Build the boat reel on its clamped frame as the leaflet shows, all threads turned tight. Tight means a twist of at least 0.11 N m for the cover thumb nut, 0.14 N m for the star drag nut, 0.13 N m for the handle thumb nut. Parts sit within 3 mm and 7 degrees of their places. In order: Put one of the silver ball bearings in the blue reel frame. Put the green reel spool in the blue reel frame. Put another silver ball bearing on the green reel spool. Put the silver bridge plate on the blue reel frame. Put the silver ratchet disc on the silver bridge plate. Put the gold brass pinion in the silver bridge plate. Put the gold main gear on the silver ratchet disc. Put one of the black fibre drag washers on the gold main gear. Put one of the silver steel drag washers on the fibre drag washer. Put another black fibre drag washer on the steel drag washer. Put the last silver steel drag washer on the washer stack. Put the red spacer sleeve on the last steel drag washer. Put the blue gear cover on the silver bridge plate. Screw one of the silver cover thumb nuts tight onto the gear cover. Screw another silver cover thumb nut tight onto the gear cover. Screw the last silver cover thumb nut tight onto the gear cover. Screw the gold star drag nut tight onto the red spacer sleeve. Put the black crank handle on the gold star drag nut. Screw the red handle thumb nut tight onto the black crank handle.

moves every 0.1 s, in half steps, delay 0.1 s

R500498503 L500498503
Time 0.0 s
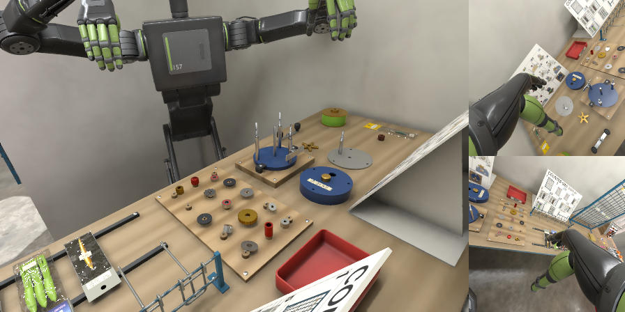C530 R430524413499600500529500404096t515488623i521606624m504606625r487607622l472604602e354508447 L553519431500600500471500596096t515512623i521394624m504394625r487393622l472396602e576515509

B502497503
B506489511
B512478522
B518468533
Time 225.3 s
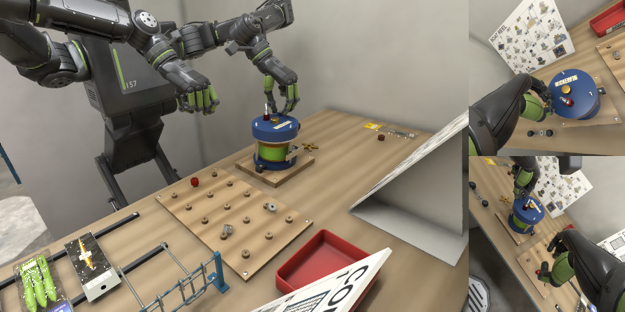C530 R474558404500600500592500460014t518527606i518567608m506543574r490540566l478539560e394488368 L527565424500600500415500553013t515468624i523439625m506440626r490460566l478461559e537510507

Lt501492498i500502499m500504498r500500499l501500499
Lt502483494i499506498m499508496r500500497l501500497
Lt502481493i499507497m499509495
L499498498500502500500t501485495i499506498m500507497r500500497l501500497
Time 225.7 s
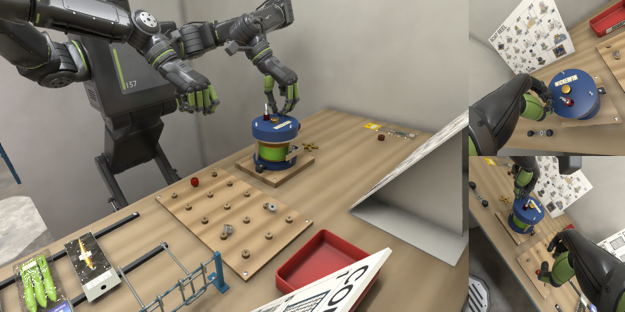C530 R474558404500600500592500460014t518527606i518567608m506543574r490540566l478539560e394488368 L527565425500600500415500553009t515466624i524441625m506441625r490460564l479461558e537510507

L500498500500518500500t501485495i499507498m500508497r500500497l500500498
L500498500500540500500t502482494m500509497l500500498
L500498500500554500500t502480492i498508497m499510496r500500497l500500498
L497498500500556500500t501477491i498509496l500499498
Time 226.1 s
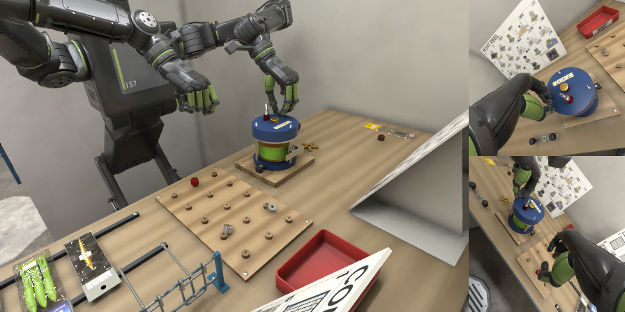C530 R474558404500600500592500460014t518527606i518567608m506543574r490540566l478539560e394488368 L527565425500600500428500569009t517466624i524442625m506443625r490460561l479461555e538512511

L497498500500556500500i498510496r500499497l500499498
L497498500500556500500t498480492i498510497m500508496l500499498
L497498500500554500500t497480492r500499498l500499498e496506528
L494498499500556500500t495479491i498510496
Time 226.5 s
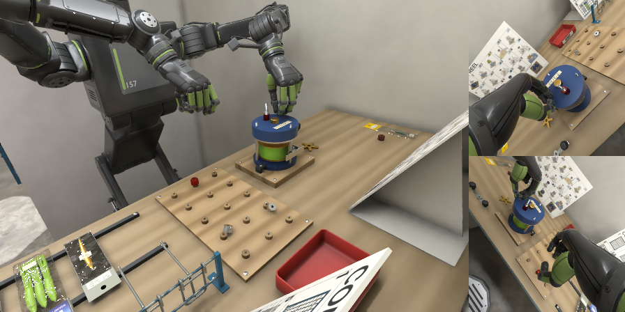C530 R474558404500600500592500460014t518527606i518567608m506543574r490540566l478539560e394488368 L527565425500600500462500592007t520464624i524441625m505444624r490459558l478459552e537516520

L493498500500558500500i498511496r499499499l500499499
L493498500500554500500t492480492i498512495
L492498499500538500500
Lt490481492m501505497r500498499
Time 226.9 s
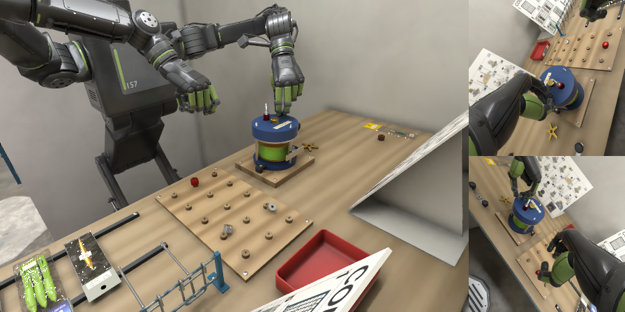C530 R474558404500600500592500460014t518527606i518567608m506543574r490540566l478539560e394488368 L527565425501600500500500600006t521463623i523439625m505446624r490458557l478458551e537517524

hold
hold
L492498499501498502500t495488496i499508498m500502499
L492498499501490502500t499498500i500502500m500501500r500501500
L494492499500472500500t501501500i500498500m500498500
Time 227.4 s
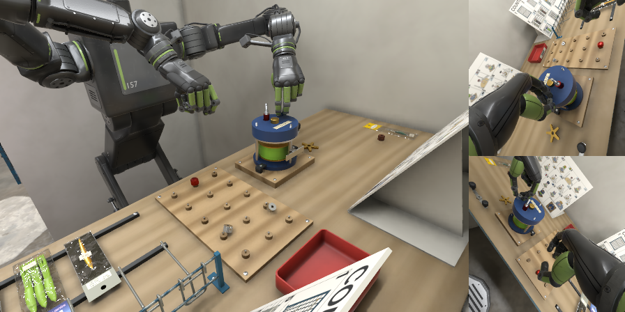C530 R474558404500600500592500460014t518527606i518567608m506543574r490540566l478539560e393488368 L527565425500600499502501600006t520464624i523439625m505446624r490457556l478458551e537518524

L494488499500452500500t501503500i500496500m500496500
L494486499500432500500t499504499i500494499m500491500r500501502l500501501
L494488499502418499500t497505500i500497500m501490501r500503503
L497494500499412498500t496504500m501493501r500501506l501502505
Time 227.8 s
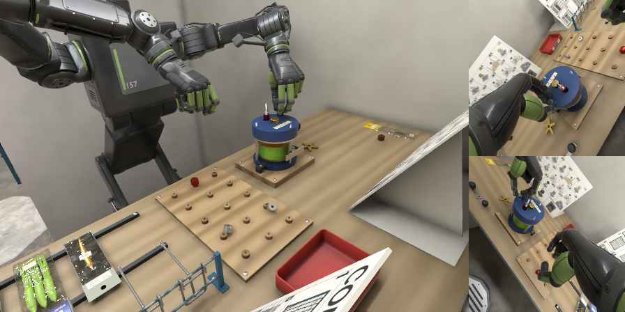C530 R474558404500600500592500460014t518527606i518567608m506543574r490540566l478539560e393488368 L527563425499600500469500595014t520468624i524435625m505442624r490458556l478458551e537516522

L497500500499408498500t496502501r500501504l501501503
L497504500499428498500i500501500r500500503l501501505
L497508500500458497500r500500502l500501504
L497506500502480499500r500500502l500501504
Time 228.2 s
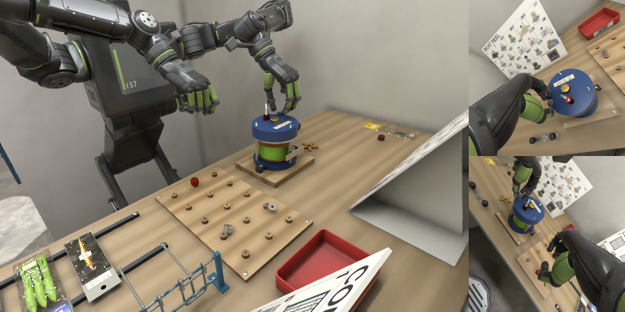C530 R474558404500600501592500460014t518527606i518567608m506543574r490540566l478539560e394488368 L527564424500600499420500560022t516472625i524434625m506435625r490460562l479460555e538512510

L498502501r500500502l500500502
Lr500500502
Lr500500502
Lt500496499i500502500m501501500
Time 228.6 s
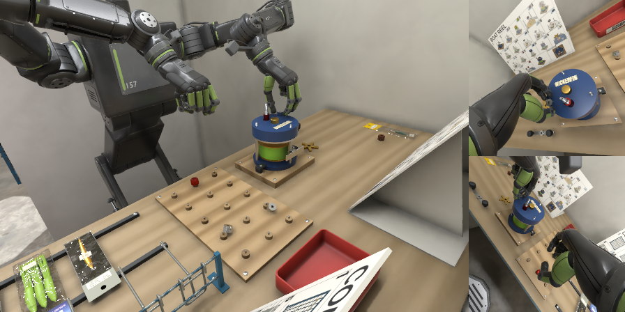C530 R474558404500600500592500460014t518527606i518567608m506543574r490540566l478539560e394488368 L527565425500600500415500553022t515472625i524435625m506435625r490460565l478461559e538512507

Lt500494499i500505500m501504500
L496498498
Lt499499500i500505500m500504500
Lt500502500i500504500m500504500
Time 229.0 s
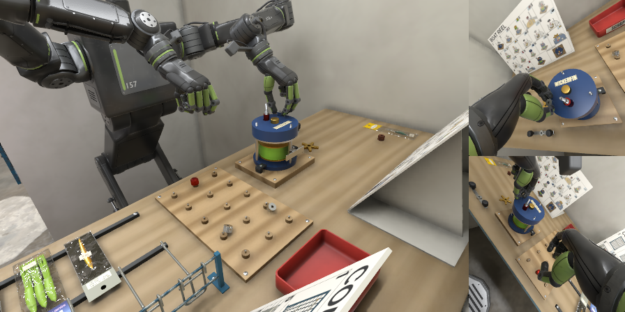C530 R474558404500600500592500460014t518527606i518567608m506543574r490540566l478539560e394488368 L527565424500600500415500553014t515468624i524439625m507438625r490460566l478461559e538512507

Lt500499500i500501500m499500500
Lt501490497i499504498m499503498r500500499l501500499
Lt502481494i499507497m499507496r500500497l501500497
Lt503477492i498510496m500510496
L498496501500516500500t502479492r500500497l501500497
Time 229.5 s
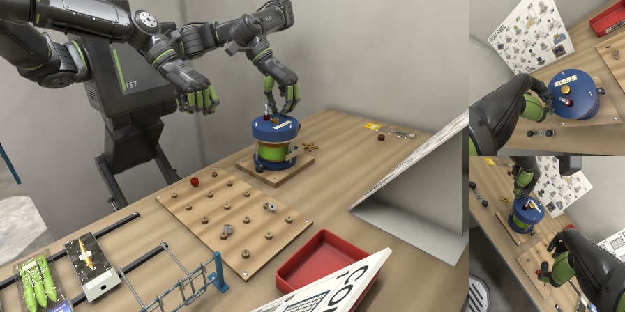C530 R474558404500600501592500460014t518527606i518567608m506543574r490540566l478539560e394488368 L527565424500600500415500553010t515466624i523442625m506440624r490460565l479461558e538512507

L498496501500540500500r500500497l501500498
L498496501500552500500i498510496l500500498
L500496503500556500500t500480492r500500497l500500498
L498498501500556500500t499480492l500500498
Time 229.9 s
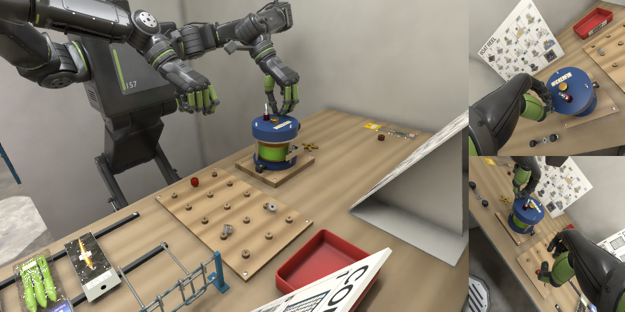C530 R474558404500600501592500460014t518527606i518567608m506543574r490540566l478539560e394488368 L527565424500600501430500572009t517465624i523442625m506441624r490460561l479461555e538514513

L497498500500554500500t498480492r500499497l500499498
L494498499500556500500e497506530
L493498500500556500500t495480493l500499499
L493498500500556500500t493481493m500506497r499499499l500499499
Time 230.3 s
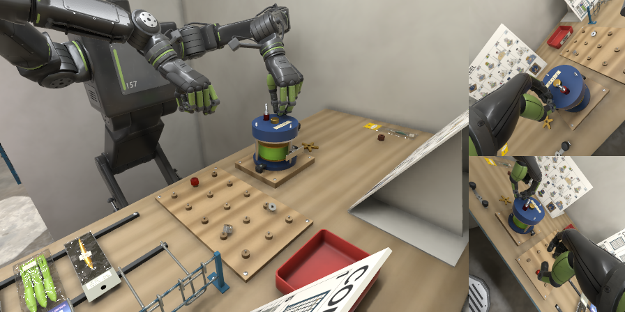C530 R474558404500600500592500460014t518527606i518567608m506543574r490540566l478539560e394488368 L527565425500600500466500594007t521464623i523441625m506443624r491460558l479460553e537517521

L490498500501556502500
L490498500501542502500t490482492i498513495r500499499l500499499
hold
Lt488482492r500498499
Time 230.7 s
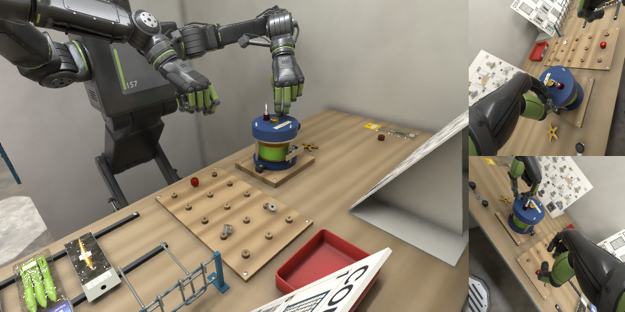C530 R474559404500600500592500460014t518527606i518567608m506543574r490540566l478539560e394488368 L527565424500600500501500600006t522463623i523441625m505444624r490459557l478459552e537519523

L490498500500502500500
Lt493484494i499512496m500504498
L493498500501498502500t494493498i500505499m500502499r500501500
L493498500501494502500t500501500i500499500m500499500
